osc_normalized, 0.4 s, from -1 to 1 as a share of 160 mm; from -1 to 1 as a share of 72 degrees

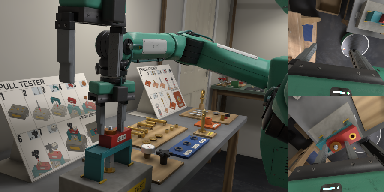R 498 227 177, 0 0 -100, -40 -92 0, 49. L 377 475 348, 0 0 -100, 0 -100 0, 110. Camera 83 871 403, 45 -88 -18, -88 -46 6

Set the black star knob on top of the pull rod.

[0.004, -0.001, 0.068, 0.000, 0.000, 0.000, 0.11, 0.000, 0.000, 0.000, 0.000, 0.000, 0.000, -1.00]
